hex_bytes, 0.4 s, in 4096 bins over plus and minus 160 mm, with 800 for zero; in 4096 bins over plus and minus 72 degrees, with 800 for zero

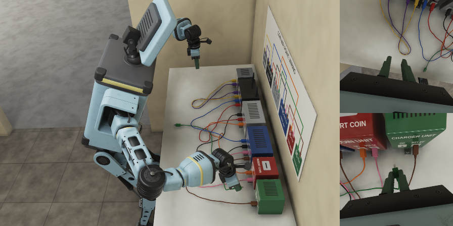R 183 1184 857, 33 94 4, 12 0 -99, 14. L 64 1018 1600, 8 100 -1, -5 0 -100, 28. Base. Camera 2042, -6 65 76, 100 9 0

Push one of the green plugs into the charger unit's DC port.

8F89079D87B58008E0FFF800800800800800800BF4800800800
